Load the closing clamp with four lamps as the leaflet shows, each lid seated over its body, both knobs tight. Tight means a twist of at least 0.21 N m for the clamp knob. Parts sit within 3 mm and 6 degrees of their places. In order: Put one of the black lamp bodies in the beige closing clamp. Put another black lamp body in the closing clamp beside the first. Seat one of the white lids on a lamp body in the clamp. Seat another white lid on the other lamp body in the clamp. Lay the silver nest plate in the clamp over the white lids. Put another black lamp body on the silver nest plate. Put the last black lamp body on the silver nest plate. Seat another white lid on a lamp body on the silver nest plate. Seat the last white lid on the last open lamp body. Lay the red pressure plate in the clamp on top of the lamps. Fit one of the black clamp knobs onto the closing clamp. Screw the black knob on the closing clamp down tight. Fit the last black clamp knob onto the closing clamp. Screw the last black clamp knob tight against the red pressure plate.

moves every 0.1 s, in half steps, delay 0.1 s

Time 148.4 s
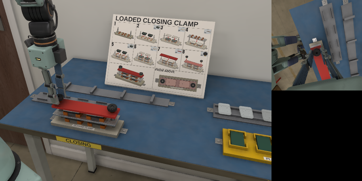C533 R433612415501600500540500592030e432482351

R496498501502612501500e492498500
R496498501502606501500
R496498501502564501500
R496498501502522501500
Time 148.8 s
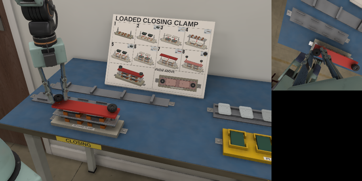C533 R433612415501600499595500532030e430482351

hold
hold
R500500500500500500500
hold
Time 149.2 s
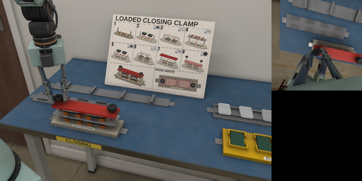C533 R433612415500600500598500521030e430482351

hold
hold
R498500499500498500511
hold
hold
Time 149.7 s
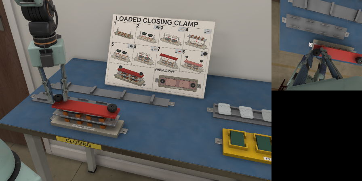C533 R433612415500600500598500521033e430482351

hold
R500500500500482500500
R499498502500438500500
R499498502500400500500
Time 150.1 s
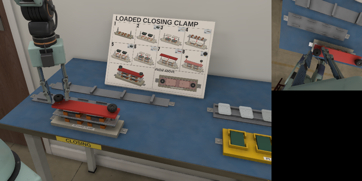C533 R433612415500600500594500533041e430482351

R500498500501388498500
R498500499501386498500
R498500499498386499500e521504498
R500500500498386499500
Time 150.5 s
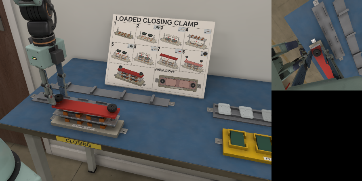C533 R432612416501600501538499593041e431482350

R502500501500386500500
R500500500500386500500e528504497
R500502500500386500500
R502502501500388500500
